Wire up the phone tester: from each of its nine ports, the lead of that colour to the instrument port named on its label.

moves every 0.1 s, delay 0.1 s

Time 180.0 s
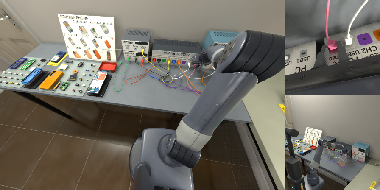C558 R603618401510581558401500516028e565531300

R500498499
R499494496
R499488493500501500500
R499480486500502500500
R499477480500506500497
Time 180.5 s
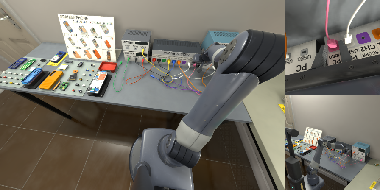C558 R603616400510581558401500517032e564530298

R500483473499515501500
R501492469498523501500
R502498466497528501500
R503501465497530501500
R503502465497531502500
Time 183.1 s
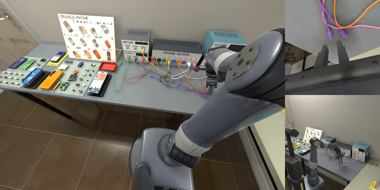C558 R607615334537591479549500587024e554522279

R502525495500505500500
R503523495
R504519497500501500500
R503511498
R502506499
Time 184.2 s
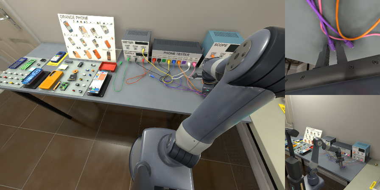C558 R609628332536590477554500584014e558524286

hold
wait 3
R498493501501498500500
R496486503501494500500
R493475507500489500500
R490468511499483500500
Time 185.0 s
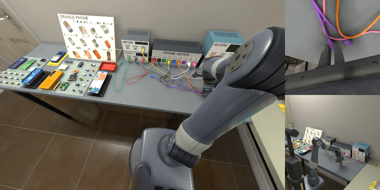C558 R608625332537591479551500586011e556523283

R487470516500477500500
R486480519500473501500
R486488522500470501500
R485493523500470500500
R485495523500471500500
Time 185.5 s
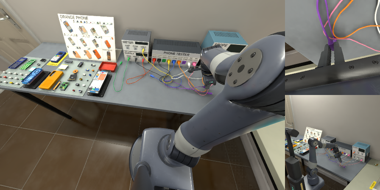C558 R601612342542591496509500600011e550521274

R485495524501470500500
R485495523501470501500
R485495522500471501500
R486495523500471500500
R486495525500470500500
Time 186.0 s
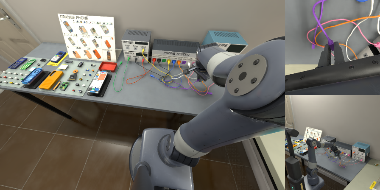C558 R593610354537591519455500589011e548520271

R486497528500470500500
R487499534500470500500
R489502541500470500500
R490505546500470501500
R492508547501473501500
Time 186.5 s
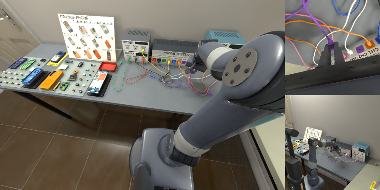C558 R585609372522591536414501551011e550521278

R494511545501476500500
R497515536501483500500
R499518526501490500500
R500517517500495500500
R500513510
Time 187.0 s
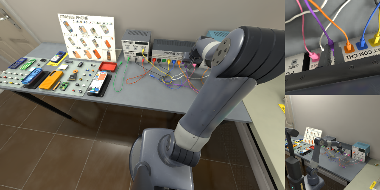C558 R583616393506591542401500516011e556528296

hold
R500502500
hold
hold
R501498503501500500500
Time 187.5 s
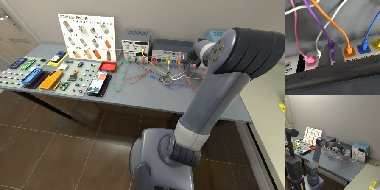C558 R583620396506591542401500514011e557530299

R502498508502500500500
R502499510502500499500
R502499509502500499500
R502499507
R502499507
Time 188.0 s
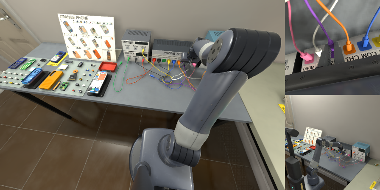C558 R583619400507590544401500514011e557531301

R501499507501500500500
R501499508
R501499510502500500500
R502499513504500500500
R502499513
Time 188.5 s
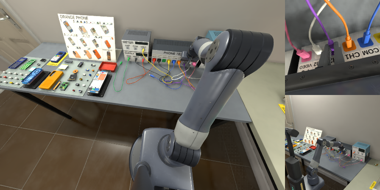C558 R584619404507589544401500514011e558532305

R502499515505500499500
R502499515507500499500
R502499515508500499500
R502499513
R502499510504500499500
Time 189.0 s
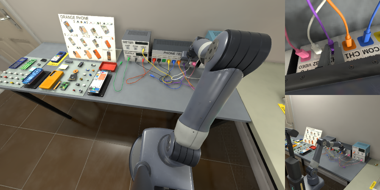C558 R584619405506589546401500514011e558533306

R501499507502500499500
R501499504501500500500
R500499502500500500500
R500499500499500500500
hold
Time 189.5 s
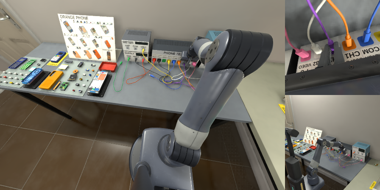C558 R584619404507589545401500515011e558532305

hold
R500499500500500500513
hold
hold
hold
